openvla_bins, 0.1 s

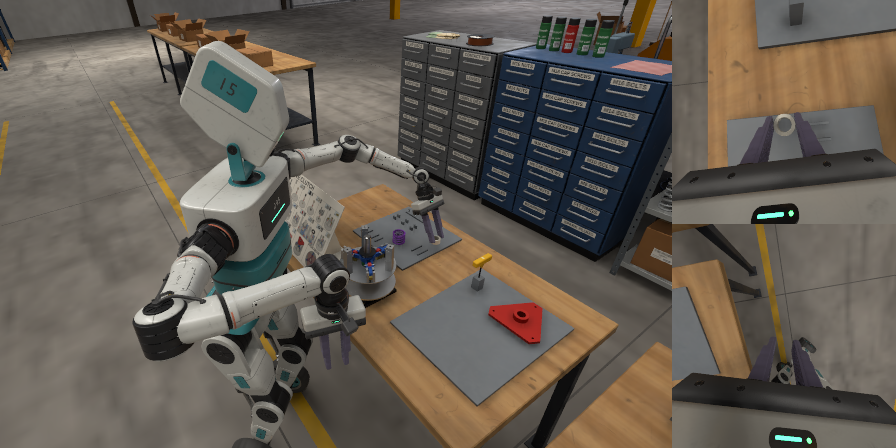R 1 310 904, 5 83 56, -96 19 -20, 30. L 402 54 1583, 29 93 21, -81 36 -46, 39. Base. Camera 1789, -5 -83 -56

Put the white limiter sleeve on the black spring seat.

128 128 128 128 128 128 60 114 123 113 128 133 130 57 128 128 128
